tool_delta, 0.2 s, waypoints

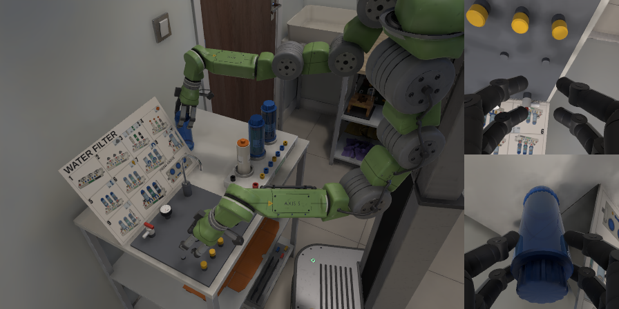R -229 772 1080, -33 94 -9, 26 0 -97, 43, tips 19 -29 146, 18 30 146, -18 29 147, -18 -28 146. L -151 806 566, -54 82 20, -35 0 -94, 28, tips 18 22 147, 18 -22 147, -18 -22 147, -18 22 147. Base. Camera 912, -4 66 75, 100 5 0

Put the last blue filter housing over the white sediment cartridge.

R499508467500500500485t499517495i500475492m500476492r500524492 L500500500500500500501t500500500i500500500m500500500r500500500 B500500500
